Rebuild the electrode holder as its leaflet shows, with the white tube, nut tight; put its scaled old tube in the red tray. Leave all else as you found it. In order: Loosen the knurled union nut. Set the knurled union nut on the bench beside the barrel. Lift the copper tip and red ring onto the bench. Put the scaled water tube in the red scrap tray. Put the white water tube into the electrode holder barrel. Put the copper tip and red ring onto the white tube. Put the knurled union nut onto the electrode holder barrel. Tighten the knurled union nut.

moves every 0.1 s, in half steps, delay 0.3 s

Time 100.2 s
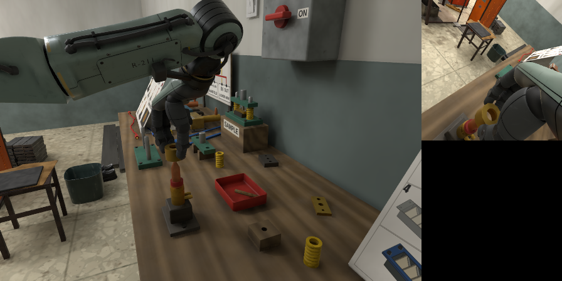C521 R477551377499600500438500578033t520528649i531580650m508581650r486551567e421502324

hold
R500500500502494499500
R497504499502486499500
R497508499500476500500
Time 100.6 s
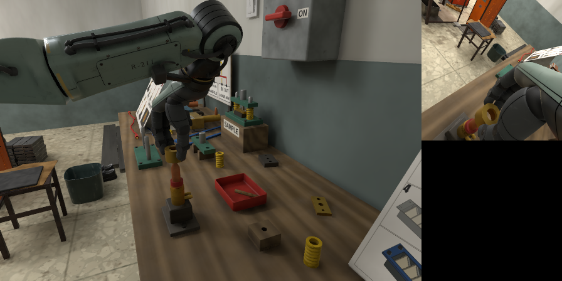C521 R477551377500600500438500578033t519528649i531580650m509581650r486552568e421502324

R500510500500470500500
R501514502500466500500
R498520501500464500500
R499518498500470500500
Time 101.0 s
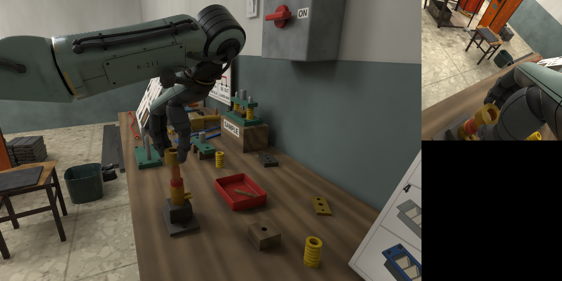C521 R477553376500600501426500567033t519529649i531580650m509581650r486552568e424500327

R500516500499476498500
R500516500499476498500
R500516500500476500500
R500516500500476500500
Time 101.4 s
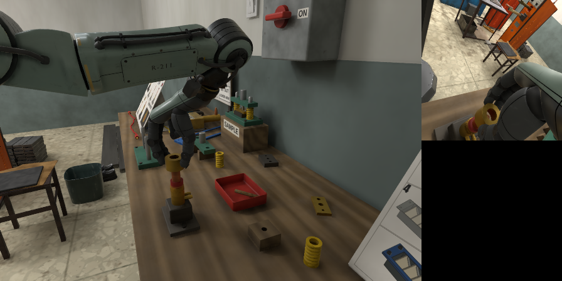C521 R477558377500600500412500547033t519529649i531580650m509581650r486552568e428496330

R500518500500472500500
R500516500500468500500
R500514500500466500500
R500510500499464498500
